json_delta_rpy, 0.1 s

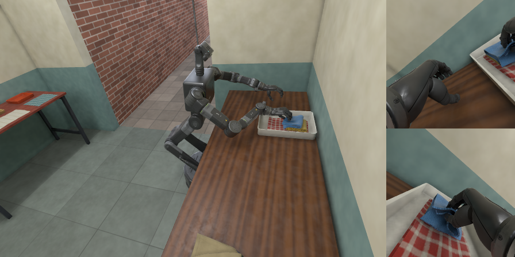R 655 10 65, 64 3 -77, 77 -1 64, 8, tips 15 35 124, 21 58 125, 4 58 125, -13 54 122, -28 56 109. L 572 230 113, 50 -5 -87, -87 0 -50, 59, tips 15 -10 125, 21 -84 126, 4 -84 126, -13 -84 122, -27 -86 109. Base. Camera 499 -1392 986, -32 75 -58, 94 30 -13

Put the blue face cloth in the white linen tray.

{"right": {"position": {"x": 1.0, "y": 0.0, "z": 0.8}, "grip": 0.16, "thumb": {"thumb_x": 0.0, "thumb_y": -1.7, "thumb_z": 0.0}, "index": {"index_x": 0.0, "index_y": 1.5, "index_z": 0.0}, "middle": {"middle_x": 0.0, "middle_y": 2.2, "middle_z": 0.0}, "ring": {"ring_x": 0.5, "ring_y": 2.0, "ring_z": 0.0}, "little": {"little_x": 0.0, "little_y": 1.6, "little_z": 0.0}}}
